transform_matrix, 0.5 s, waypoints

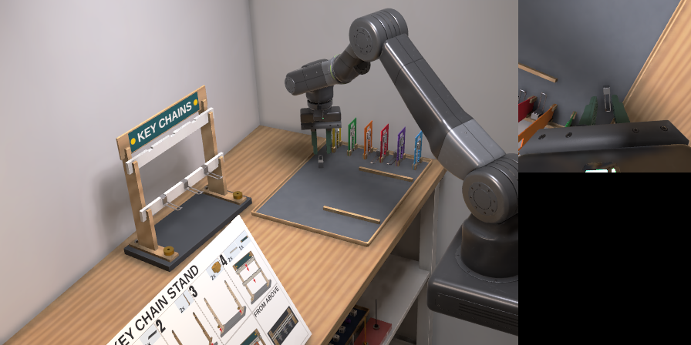R 636 -313 58, -2 4 -100, 88 48 0, 26. Base. Camera -242 1352 1107, 47 -72 -51, -86 -51 -8
matrix: -0.482 0.876 -0.018 0.636 0.875 0.483 0.037 -0.313 0.041 0.002 -0.999 0.058; gripper: 0.026
base: 0.000 0.000 0.000

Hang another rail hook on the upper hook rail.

matrix: -0.471 0.873 -0.123 0.648 0.842 0.487 0.231 -0.324 0.261 0.005 -0.965 0.048
base: 0.000 0.000 -0.001
